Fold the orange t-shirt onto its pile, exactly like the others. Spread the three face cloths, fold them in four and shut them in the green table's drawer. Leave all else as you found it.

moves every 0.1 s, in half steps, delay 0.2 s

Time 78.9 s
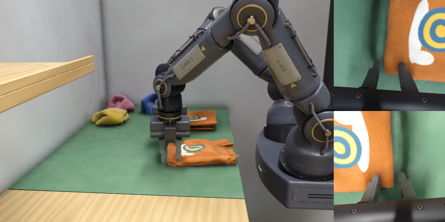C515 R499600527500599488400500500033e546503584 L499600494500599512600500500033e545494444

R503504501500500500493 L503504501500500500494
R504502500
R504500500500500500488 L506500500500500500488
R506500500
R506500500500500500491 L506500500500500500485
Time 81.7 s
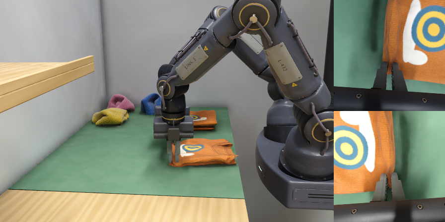C515 R501601527500599487400500500007e546503584 L501601494500599512600500500008e546494444

R507468501 L506468500
R509464501 L506466500
R508464499 L507466501500500500495
R508464499 L509464501
R508464499500498500500 L509464501
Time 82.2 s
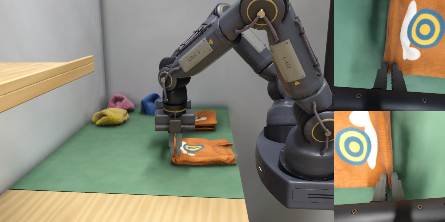C515 R502594527500599488400500500007e550500585 L503594494500599512600500500007e550491443

R511464500 L509464501500498500500
R511462500 L511462500
R513460501 L513460501
R515460500500498500500 L515460500500498500500
R515460500 L515460500
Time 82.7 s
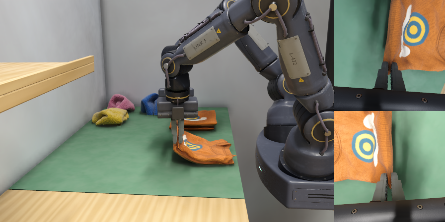C515 R505585527500599488400500499007e554496586 L505585494500599512600500501005e556488442

R512460502500498500500 L513458501500498500500
R510458503500496500500 L514458503499498498500
R510458503 L516458502499496498500
R505460502500496500500 L514460503500496500500
R502456504500496500500 L515456505500496500500
